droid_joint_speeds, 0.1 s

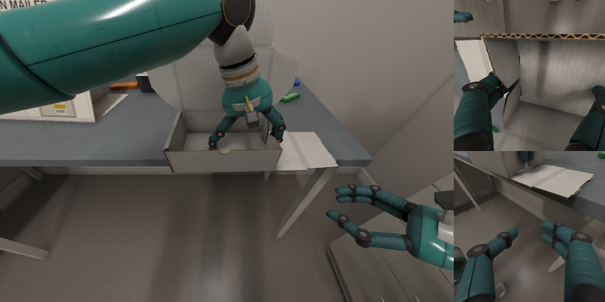R joints -15 11 13 112 77 -61 13, 325 -229 727, 62 65 -45, 72 -69 1, 37, tips 0 -27 146, 12 27 146, -12 26 146. L joints 63 18 -52 86 56 -83 -24, 448 -68 788, 4 -30 -95, 1 95 -30, 118, tips 0 102 125, 12 -33 147, -12 -34 147. Torso joints 467. Base. Head 0 45. Camera 188 0 1019, 71 0 -70, 0 -100 0

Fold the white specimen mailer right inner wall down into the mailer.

[0.39, -0.03, -0.05, -0.23, -0.22, -0.09, 0.17, 0.71, 0.000, 0.000, 0.000, 0.000, 0.000, 0.000, 0.000, 0.000, 0.000, 0.09, -0.10, 0.11, -0.39, 0.33, -0.11, -0.16, 0.08, 0.000, 0.000, 0.000, 0.000, 0.000, 0.000, 0.000, 0.000, 0.000, 0.003, 0.000, 0.000, 0.00, 0.00, 0.00]
